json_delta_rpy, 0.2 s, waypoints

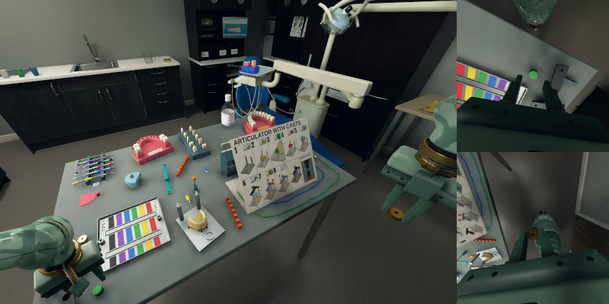R 364 -316 310, 0 0 -100, -77 -64 0, 23. L 278 372 66, -1 1 -100, -69 72 2, 42. Base. Head 3 37. Camera 124 5 623, 80 5 -60, 6 -100 0

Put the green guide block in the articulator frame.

{"right": {"position": {"x": -0.3, "y": 0.2, "z": 0.2}, "rotation": {"roll": 0.5, "pitch": 0.1, "yaw": 0.3}, "grip": 0.15}, "left": {"position": {"x": -0.3, "y": 5.0, "z": -25.0}, "rotation": {"roll": 0.3, "pitch": -0.7, "yaw": 0.2}}, "base": {"forward": -0.2, "left": -0.1, "turn_left": 0.0}}
